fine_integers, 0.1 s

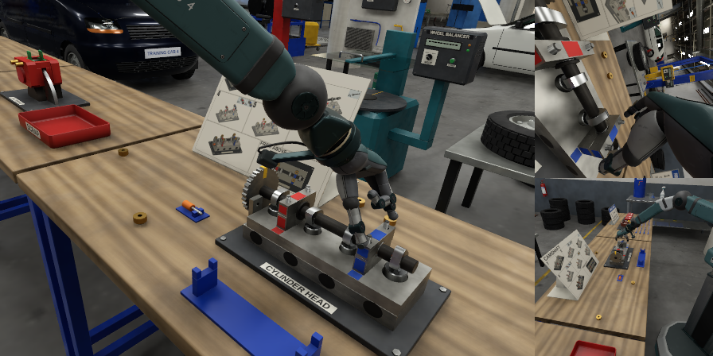R 294 -741 978, -31 -39 -87, 79 -62 0, 58, tips 15 -3 124, 15 97 125, 6 43 72. Base. Camera -183 -583 1279, 89 2 -45, 5 -100 7
29396,-74080,97772,25477,12363,-6785,5811,1525,-312,12432,1542,9673,12539,634,4326,7168,0,0,0

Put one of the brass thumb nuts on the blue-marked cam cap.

29118,-70905,100360,26039,12128,-6220,4004,1527,875,12430,1543,8471,12537,634,4356,7396,0,0,0
